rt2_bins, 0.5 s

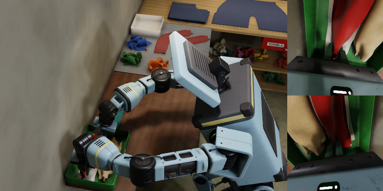R 638 73 32, 18 3 -98, 98 0 18, 6. L 659 281 31, 7 -2 -100, -100 0 -7, 19. Base. Camera 231 1203 1387, 13 -73 -67, -98 -20 3

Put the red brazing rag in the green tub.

0 128 128 129 128 128 128 213 129 128 128 128 129 128 163 128 128 128
